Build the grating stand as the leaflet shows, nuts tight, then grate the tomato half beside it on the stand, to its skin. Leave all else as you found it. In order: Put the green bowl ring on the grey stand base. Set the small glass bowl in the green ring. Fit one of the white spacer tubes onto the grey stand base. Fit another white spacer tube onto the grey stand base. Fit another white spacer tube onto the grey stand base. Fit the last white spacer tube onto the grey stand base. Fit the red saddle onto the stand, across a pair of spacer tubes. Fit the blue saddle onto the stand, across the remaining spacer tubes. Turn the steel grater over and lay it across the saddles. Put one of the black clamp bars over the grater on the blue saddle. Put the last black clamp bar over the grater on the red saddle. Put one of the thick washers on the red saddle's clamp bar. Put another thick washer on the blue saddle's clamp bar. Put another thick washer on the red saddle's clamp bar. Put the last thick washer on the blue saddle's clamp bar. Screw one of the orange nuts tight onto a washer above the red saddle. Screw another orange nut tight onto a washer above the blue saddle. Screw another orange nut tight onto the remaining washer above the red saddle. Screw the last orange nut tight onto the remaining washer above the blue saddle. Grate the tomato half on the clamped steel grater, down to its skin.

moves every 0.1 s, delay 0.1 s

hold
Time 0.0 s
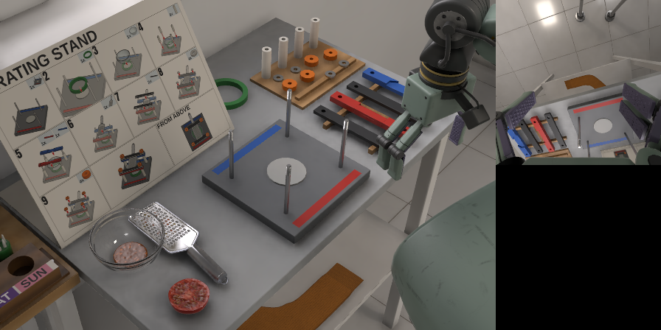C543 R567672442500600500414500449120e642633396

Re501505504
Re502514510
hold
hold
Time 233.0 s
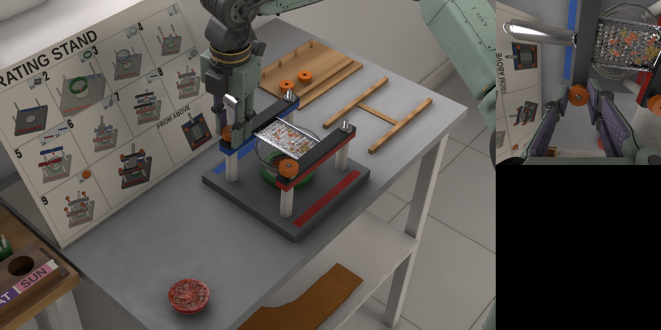C543 R494685472500600501580500440028e573630515

hold
hold
hold
R500500500500500500500
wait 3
R500500499500500500516
hold
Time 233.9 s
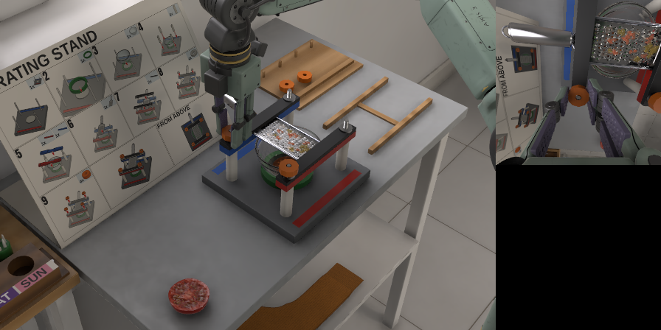C543 R494685472500600501580500440028e573630515

hold
hold
hold
hold
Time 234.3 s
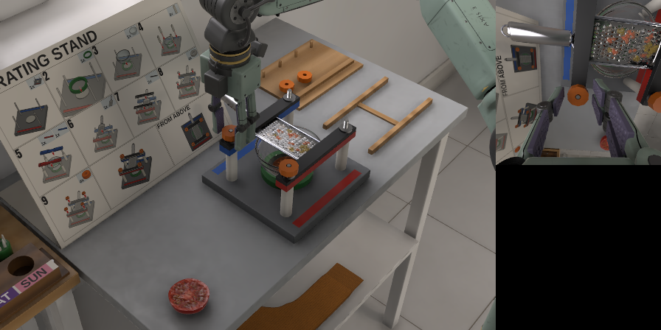C543 R494685472500600501580500440044e573630515

R500497500
R499491500499500500500
R500485501499498500500
R502484505500493500500
R504487510500487500500
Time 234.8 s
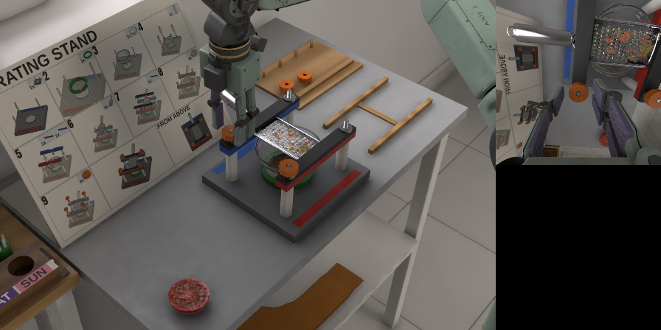C543 R494681472500600500581500441044e574629514

R506493516500482500500
R508498521500477500500
R510501524500472500500
R511501528500468500500
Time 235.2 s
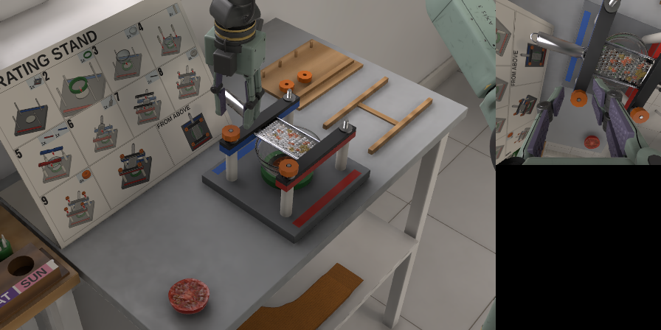C543 R497678480500600500594500467044e578632518

R512500532500464500500e515518514
R514500535500459500500e516520514
R516500539500454500500e518519513
R517500541501452500500e523510510
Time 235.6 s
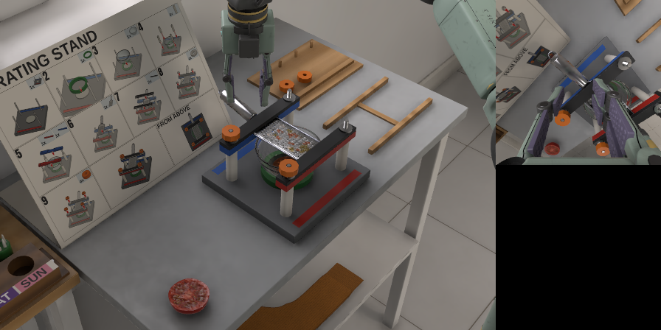C543 R502678494500600499598500522044e586640524

R517500543501450500500e525505508
R518502545501448500500e526500506
R517506544500448500500e525501505
R518512544500448500500e524504505
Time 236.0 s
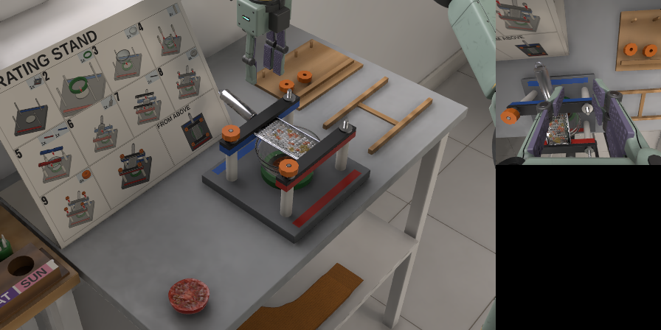C543 R508678509500600500566500575044e594641527

R516520540500452500500e522505504
R515524537501457500500e518514506
R514525534501460500500e515518506
R512524530500464500500e514509503
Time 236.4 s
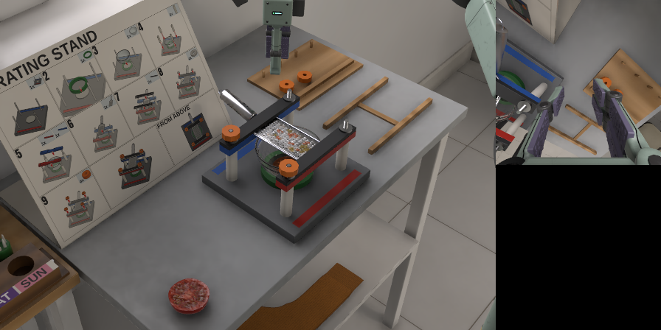C543 R515686527500600500502500600044e603644529

R510521525500469500500e512502501
R509519522501474500500
R508520518501478500500
R506521514500484500500
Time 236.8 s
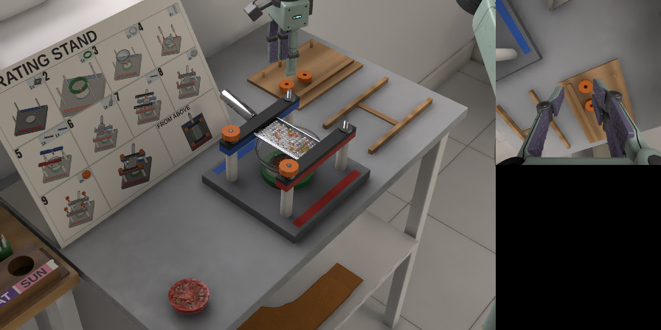C543 R520695538500600500457500590044e608648530

R503522508500491500500
R501520503501496500500
R500512500
hold
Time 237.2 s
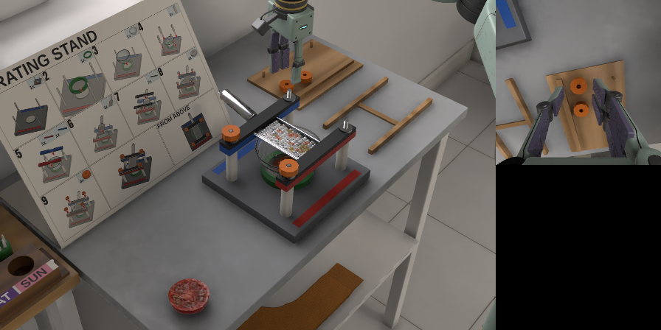C543 R521705542500600500443500582044e610654531

R500499500
hold
hold
R500505500
R499510500
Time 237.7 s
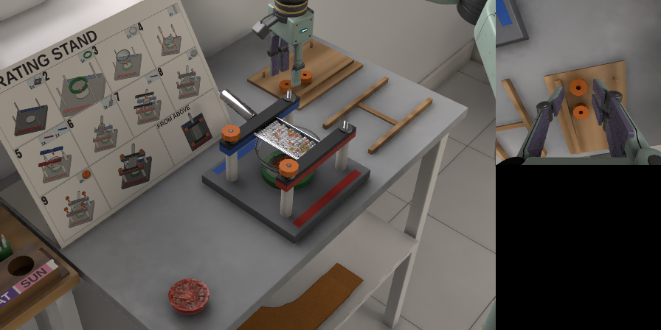C543 R521705542500600501443500582044e610654531

R500513500
R500512500
R500508500
hold
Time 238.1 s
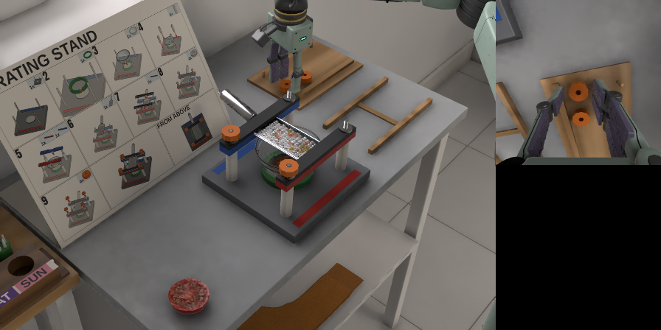C543 R521710542500600500443500582044e611656532

hold
R500500500499500500460
R500500500499500500460
R500500500500500500460
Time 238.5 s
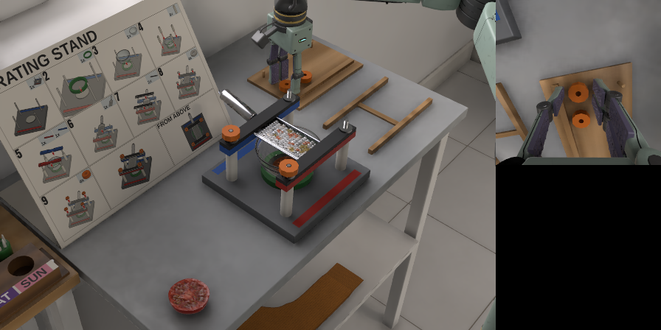C543 R521710542500600500443500582040e610656532

R500499500500500500460
hold
R500500500
hold
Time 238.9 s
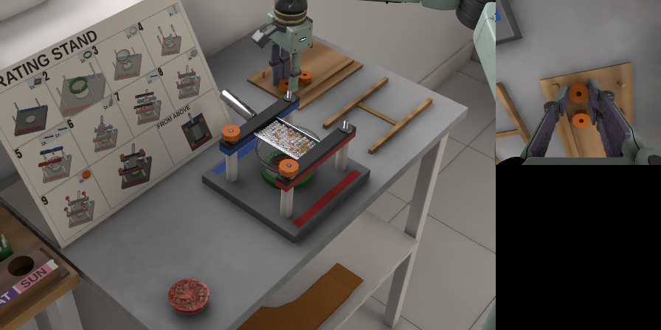C543 R521710542500600499443501582029e610656532

hold
hold
hold
R500493500
R500484500500499500500
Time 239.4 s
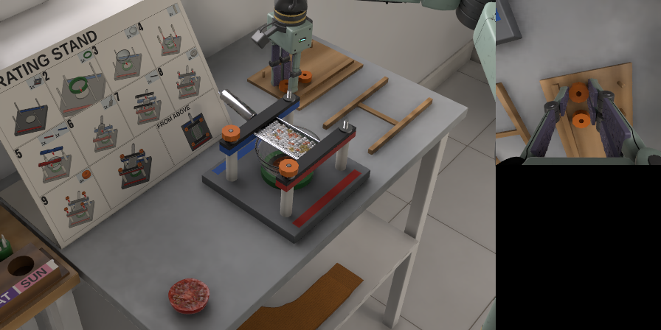C543 R521710542500600499443501582029e610656532

R500471499501498500500
R501463497500496500500
R503461491500489500500
R506466485500481500500
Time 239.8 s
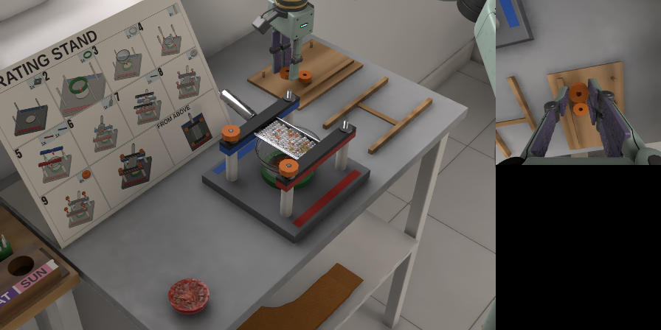C543 R521697541500600500439500580029e610649530

R507472480500474500500
R508476477500470499500e508482495
R510475473500466499500e509479494
R511473469499461500500e508485495
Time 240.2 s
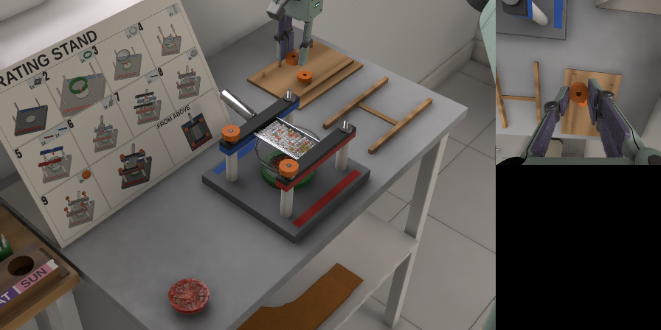C543 R524686533500600501414500550029e614642529

R512474465499457500500e506496498
R513479464499453499500e507492497
R514485460500449499500e508490496
R514492459500448499500e506500500
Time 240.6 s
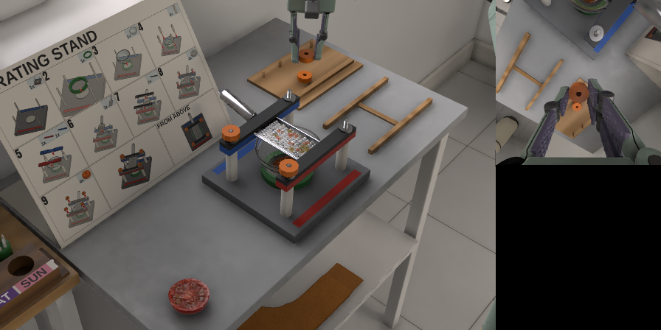C543 R530676518500600500401500487029e617638527

R514498460499449499500e506498499
R514501460499448499500e504498499
R513500461499451500500e502501500
R512500463499454500500e501500500
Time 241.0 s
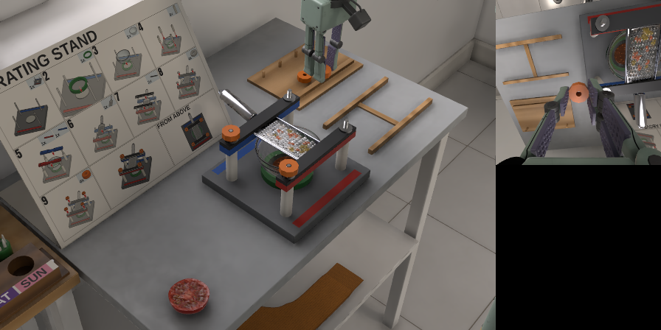C543 R536675501500600501436501423029e619638527

R511501468499459499500e498501501
R510501471499463499500
R508500475499467500500
R507500478499472500500
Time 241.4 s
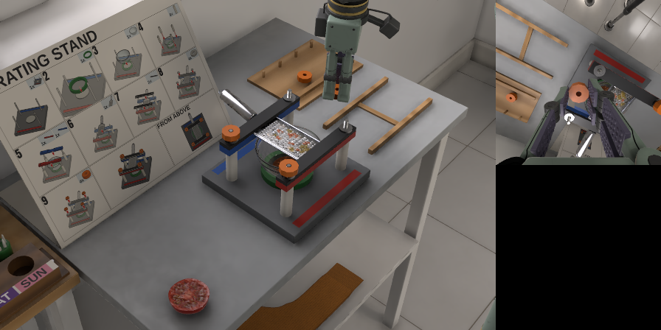C543 R541675488500600500489500401029e617641528

R506500482500477500500
R505501485500481499500
R504506490500487499500e495504501
R502511494499492500500e503499499
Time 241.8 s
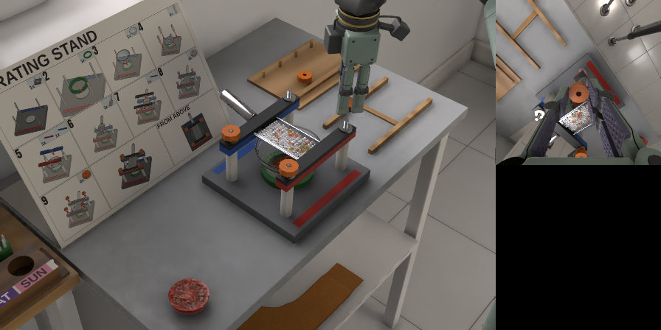C543 R543675481500600500521500402029e613644529

R501509497e506498499
hold
R500500500500500500500
hold
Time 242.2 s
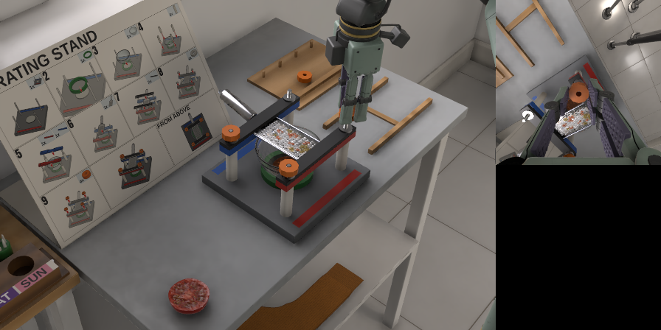C543 R544678479500600500526500403029e615643529

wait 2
R500502500
R499505500
R499506500
R500506500
